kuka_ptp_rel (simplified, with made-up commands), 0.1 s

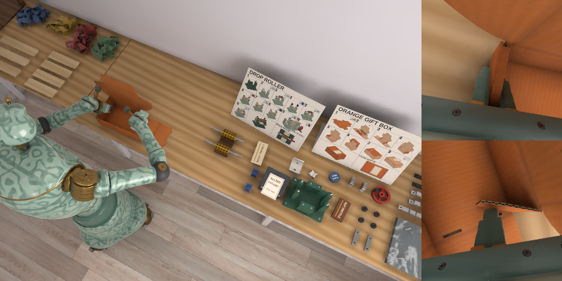R joints 59 40 -73 104 76 -70 -10, 499 -101 40, 32 39 -86, 94 -5 32, 0. L joints 30 14 -41 107 46 -119 88, 491 111 26, 48 4 -88, 10 -100 0, 9. Torso joints 362. Base. Camera 37 -837 1527, 34 21 -92, 50 -87 -2

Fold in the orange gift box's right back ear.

R: PTP_REL {A1 -0.06, A2 -2.27, A3 -0.61, A4 -0.23, A5 -4.56, A6 -1.64, A7 4.17}
L: GRIP(0.0)
